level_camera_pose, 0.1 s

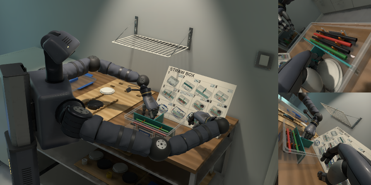R 314 789 1307, -16 87 47, -29 -50 82, 26, tips 15 26 124, 24 67 125, 6 67 125, -10 40 66, -22 39 59. L 105 888 1522, 1 100 0, -50 0 87, 66, tips 15 9 124, 15 -101 124, 7 -43 69, -10 -41 62, -21 -39 56. Base. Camera 1705, 3 43 90, 100 -6 0
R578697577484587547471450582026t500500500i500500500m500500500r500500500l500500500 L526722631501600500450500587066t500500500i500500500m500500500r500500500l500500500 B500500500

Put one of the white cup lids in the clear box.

Ri501501500 L526722631501600500450500587068t500502500i500498500
